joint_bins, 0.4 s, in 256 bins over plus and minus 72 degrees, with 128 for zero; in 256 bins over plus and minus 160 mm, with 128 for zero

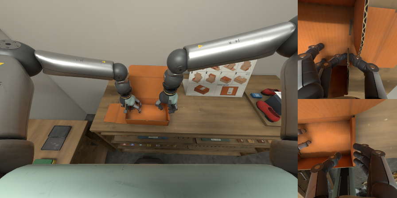R joints 113 25 -113 120 -69 11 -85, 433 -97 104, 1 -1 -100, -5 -100 1, 30, tips 0 -24 145, 23 23 147, 0 23 147, -23 23 147. L joints 100 28 -116 109 -67 -1 76, 485 125 20, 5 0 -100, 5 100 0, 0, tips 0 11 143, 23 -66 146, 0 -6 146, -23 -65 147. Torso joints 738. Base. Head 0 53. Camera 127 -1 596, 60 0 -80, 0 -100 0

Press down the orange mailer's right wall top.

125 126 127 127 129 125 128 61 128 128 128 128 128 128 128 128 128 128 128 128 128 128 128 128 128 128 128 0 128 128 128 128 125 128 128 125 128 128 128 128 128 128 128 128 128 128
